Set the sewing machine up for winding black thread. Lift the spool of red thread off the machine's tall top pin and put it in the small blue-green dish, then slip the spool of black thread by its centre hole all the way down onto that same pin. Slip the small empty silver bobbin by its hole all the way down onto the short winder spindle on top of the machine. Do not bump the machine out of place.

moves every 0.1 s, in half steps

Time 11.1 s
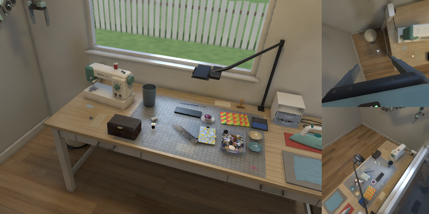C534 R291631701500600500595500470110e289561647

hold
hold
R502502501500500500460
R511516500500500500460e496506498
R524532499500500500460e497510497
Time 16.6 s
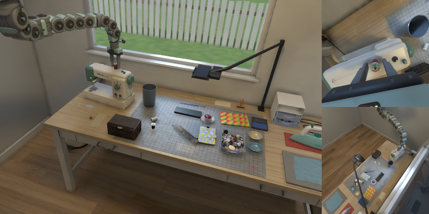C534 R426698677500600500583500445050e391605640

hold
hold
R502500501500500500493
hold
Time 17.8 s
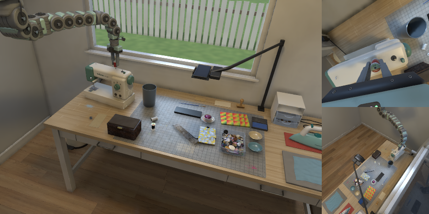C534 R426692678500600500583500445030e390601640

R501438498
R498444499
R501458498
R501480498
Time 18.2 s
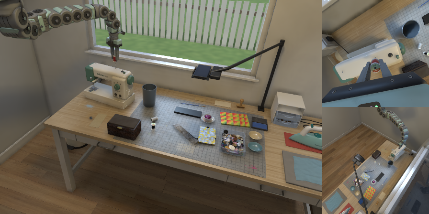C534 R426682677500600500583500445030e389593640

hold
hold
R500500500
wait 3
R499500502
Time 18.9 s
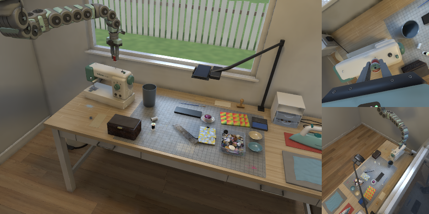C534 R426682677500600500583500445030e389592640

hold
hold
hold
hold
R511504483e499516491
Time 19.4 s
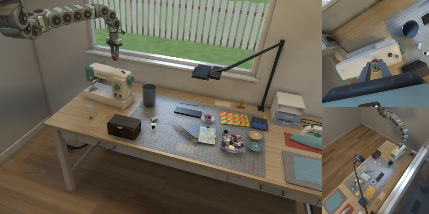C534 R426682677500600500583500445030e389592640

R527506466e506522481
R546512443
R557514431
R565520419
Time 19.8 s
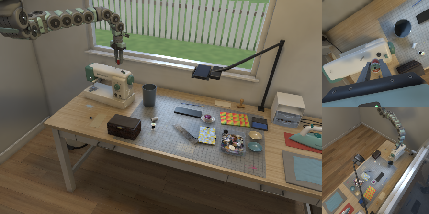C534 R435684667500600500583500445030e393596634

R562526413
R559530412
R559530412501500498500
R557532411
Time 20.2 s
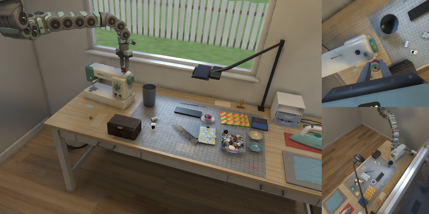C534 R447690648499600500583501445030e402599623

R553534410
R546538406
R541540407
R540542404
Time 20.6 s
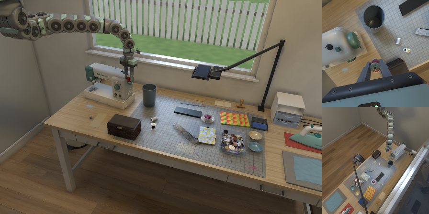C534 R458699626500600500583500445030e409602612

R538544405
R534544404
R532544403e538512440
R529546401e549494434
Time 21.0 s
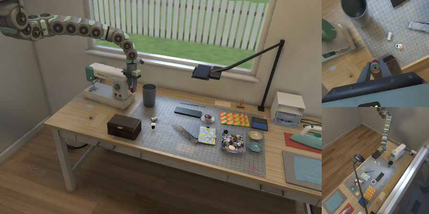C534 R465709605499600500583500445030e417607599

R523546403e548502433
R521542405e534512434
R519544399e537512429
R514544400e538510425
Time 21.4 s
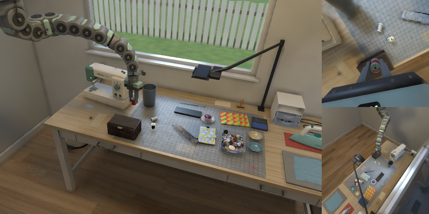C534 R469718584500600500583500445030e426608585

R511546401e533520427
R505546400
R503546399
R499544400
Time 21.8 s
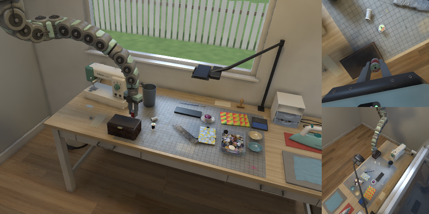C534 R470728563500600500583500445030e432613569

R496542401
R493542404
R493538413
R496528433
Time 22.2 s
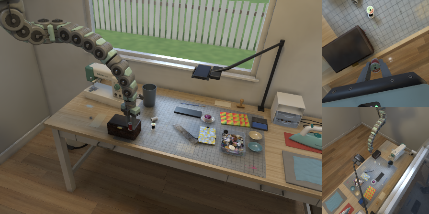C534 R469736545499600500583501445030e435620555

R496516457
R499506482
hold
R500500500
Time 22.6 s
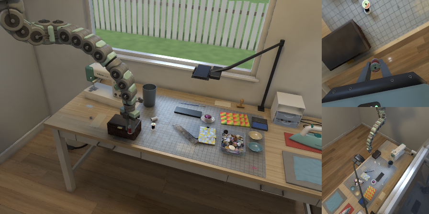C534 R468738540500600500583500445030e435621550

hold
hold
hold
B499496501
B499489502
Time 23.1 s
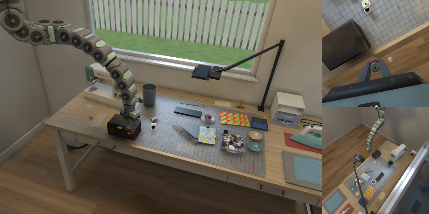C534 R469739539500600500583500445030e435622550

B499481504
B499475505
B498469506
B498463507
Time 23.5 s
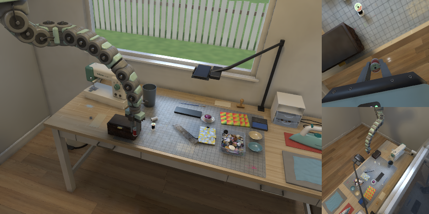C534 R478739534500600500584500446030e443622546

B498458508
B498453509
B497448510
B497443511
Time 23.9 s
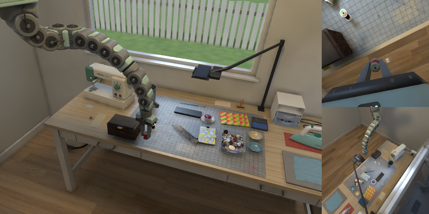C534 R495738526500600500586500449030e459622537

B497439511
B497436512
B497434513
B497431513
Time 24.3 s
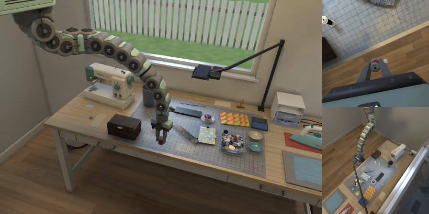C534 R518738516500600500588500452030e480622526

B497429513
B496428514
B496429514
B497429514
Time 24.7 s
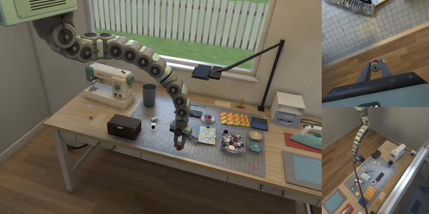C534 R543738506500600500590500456030e506622514

B497429513
B497430513
B497433513
B497435513
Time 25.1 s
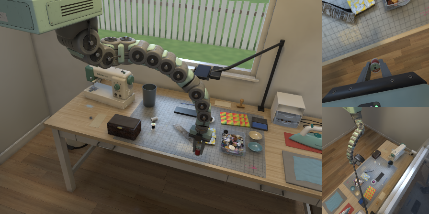C534 R568738498500600500591500459030e531622504

B497438512
B497442511
B497447510
B497451509
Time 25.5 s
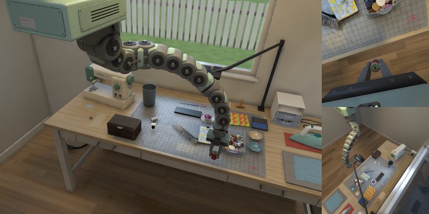C534 R589738491500600500593500463030e552622496

B498456508
B498461507
B498467507
B498474505
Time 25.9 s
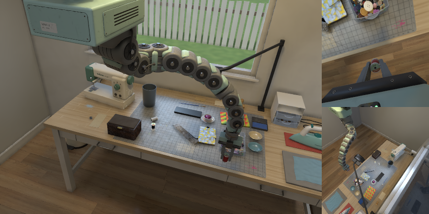C534 R602738488500600500593500464030e566622491

B499480504
B500486503
B500493501
B500496502
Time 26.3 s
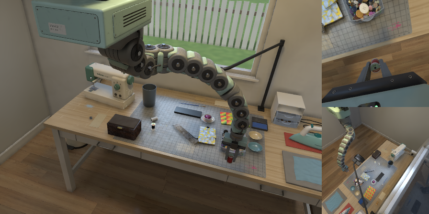C534 R607738486500600500594500465030e572622489

B499492506
B499484512
B499474519
B498465525
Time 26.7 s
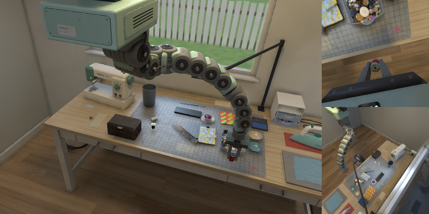C534 R612738489500600500595500469030e576622491

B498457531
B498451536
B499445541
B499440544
